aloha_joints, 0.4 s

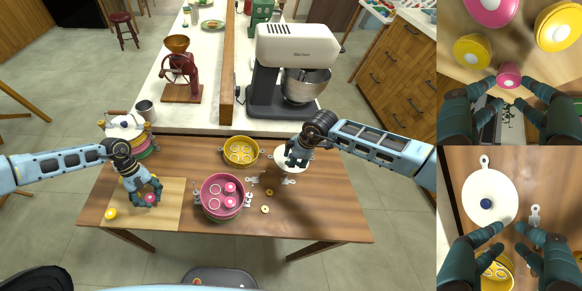R joints 69 49 -90 91 -112 67 46, 527 -244 100, 17 0 -99, -99 0 -17, 15, tips 19 -16 131, 19 16 131, -19 16 131, -19 -16 131. L joints 62 62 -97 96 -79 66 -18, 358 254 49, -31 -31 -90, 71 -70 0, 32, tips 19 23 131, 19 -25 131, -19 -15 129, -19 15 129. Torso joints 811. Base. Head 4 53. Camera 128 5 683, 60 4 -80, 6 -100 0
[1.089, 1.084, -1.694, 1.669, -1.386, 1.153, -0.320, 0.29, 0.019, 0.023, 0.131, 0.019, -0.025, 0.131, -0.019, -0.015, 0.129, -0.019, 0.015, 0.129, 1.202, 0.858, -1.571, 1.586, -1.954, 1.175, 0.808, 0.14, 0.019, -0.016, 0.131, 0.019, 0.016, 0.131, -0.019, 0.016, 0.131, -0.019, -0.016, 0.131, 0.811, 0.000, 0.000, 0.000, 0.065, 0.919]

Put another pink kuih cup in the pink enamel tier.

[1.143, 1.099, -1.665, 1.725, -1.374, 1.218, -0.264, 0.15, 0.019, 0.017, 0.129, 0.019, -0.014, 0.128, -0.019, -0.015, 0.129, -0.019, 0.015, 0.129, 1.202, 0.859, -1.571, 1.586, -1.954, 1.175, 0.808, 0.14, 0.019, -0.016, 0.131, 0.019, 0.017, 0.131, -0.019, 0.016, 0.131, -0.019, -0.016, 0.131, 0.811, 0.000, 0.000, 0.000, 0.064, 0.918]
